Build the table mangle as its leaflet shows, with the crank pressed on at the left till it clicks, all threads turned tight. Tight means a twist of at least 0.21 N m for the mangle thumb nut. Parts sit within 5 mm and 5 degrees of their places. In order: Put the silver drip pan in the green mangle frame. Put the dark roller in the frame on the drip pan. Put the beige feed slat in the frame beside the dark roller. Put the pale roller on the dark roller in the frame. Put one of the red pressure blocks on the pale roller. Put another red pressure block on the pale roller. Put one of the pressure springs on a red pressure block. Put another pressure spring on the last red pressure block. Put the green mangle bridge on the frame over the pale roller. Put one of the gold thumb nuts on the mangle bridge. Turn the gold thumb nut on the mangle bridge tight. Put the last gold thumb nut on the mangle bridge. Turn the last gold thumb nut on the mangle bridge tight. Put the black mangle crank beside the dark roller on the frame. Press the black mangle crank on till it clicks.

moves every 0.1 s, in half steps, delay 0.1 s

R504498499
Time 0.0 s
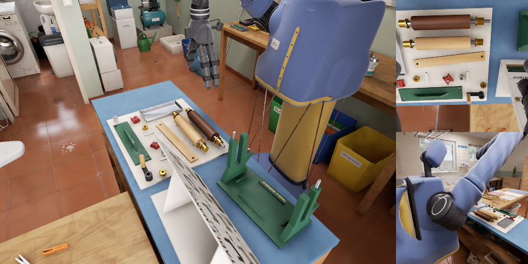C538 R501592455501600499542499409152t500408677i515590678m485590678e501488566

hold
R502498501
B500501500
R502498501 B500502500
R502498501 B500503499
R503498503 B501503499
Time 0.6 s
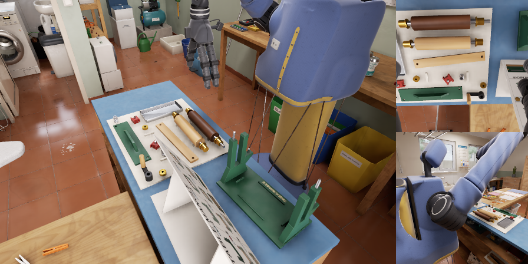C538 R502592455501600499542499409152t500408677i515590678m485590678e501488566

R501498506 B501503499
R501498506 B501504499
R501498506 B500505499
R503498505 B500505499
R502498508 B501506499
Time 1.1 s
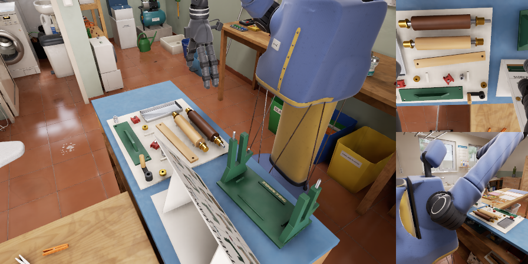C538 R501592455501600499542499409152t500408677i515590678m485590678e501488566

R500498510 B501507499
R500498510500498500500 B501507499
R501498512 B501507499
R501496512 B501508498
R499498513 B501509498
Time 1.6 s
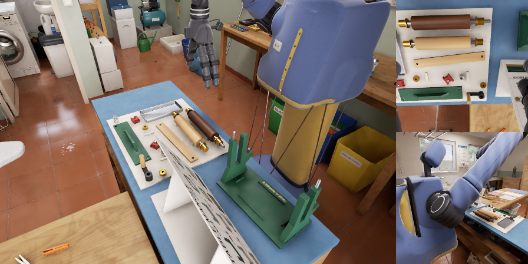C538 R501592455501600499542499409152t500408677i515590678m485590678e501488566

R501498512 B502509498
R501498514 B502510498
R500498516 B501510498
R500498516 B501511498
R500496518500498500500 B502511498
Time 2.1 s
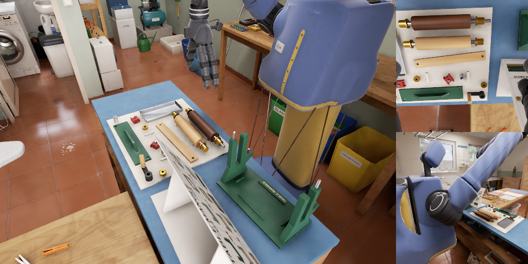C538 R501592455501600499542499409152t500408677i515590678m485590678e501488566

R498498517 B502511498
R498500517e499496515 B501512498
R498498519e501496514 B501513498
R501496520e498498517 B502513497
R501498520e492502518 B502513497
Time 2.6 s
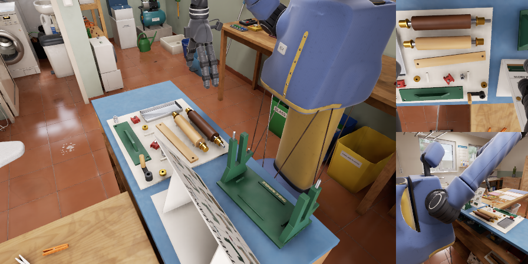C538 R501592455501600499542499409152t500408677i515590678m485590678e502487566

R497498521500498500500e492502518 B502514497
R497498521 B502514498
R499498521 B502514497
R499498523 B502515497
R499498523 B502515497
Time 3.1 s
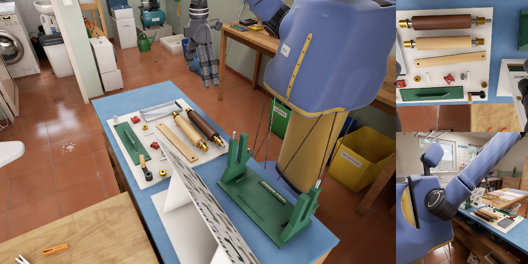C538 R501592456501600499542498409152t500408677i515590678m485590678e503487567

R499498523502498501500 B502515497
R498498525 B502516497
R496496526500498500500 B503517497
R498498525 B503517497
R496498526 B502516497
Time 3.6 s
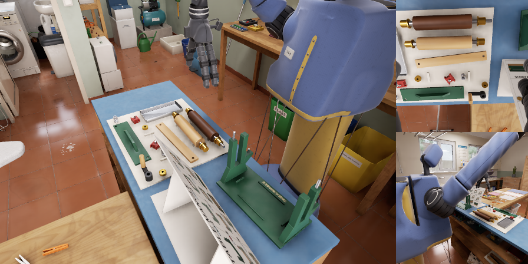C538 R501592456501600499542499409152t500408677i515590678m485590678e505487566

R498498525 B502516497
R498496527e501498522 B502517497
R498498527502498500500 B502518496
R498498525 B503518496
R496498526 B503517497
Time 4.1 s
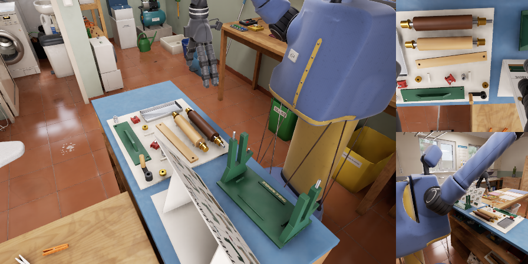C538 R501592457501600499542499409152t500408677i515590678m485590678e507487567

R494498528 B502517497
R497498530500498500500 B502518496
R499498529 B503518496
R498498525 B503518497
R496498526 B502518497
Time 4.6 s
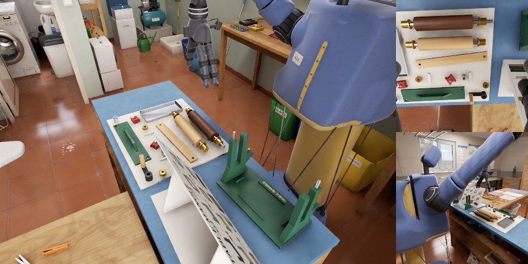C538 R500592457501600499541499409152t500408677i515590678m485590678e509488567

R496498528500498500500e503500528 B502519496
R499496529 B503519496
R499496529 B503518496
R496498528 B503518497
R497498530 B502518497
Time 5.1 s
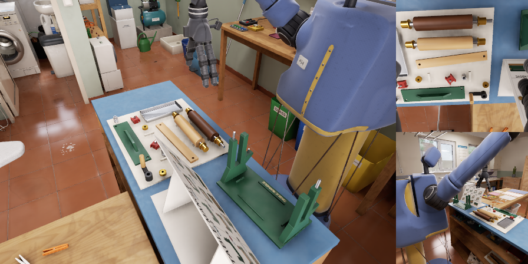C538 R500592457501600499541498409152t500408677i515590678m485590678e513488567

R496498528502498501500 B502518496
R498498527 B503518496
R498496525500498500500 B503518497
R496498526e503504530 B502518497
R496498528 B502518496
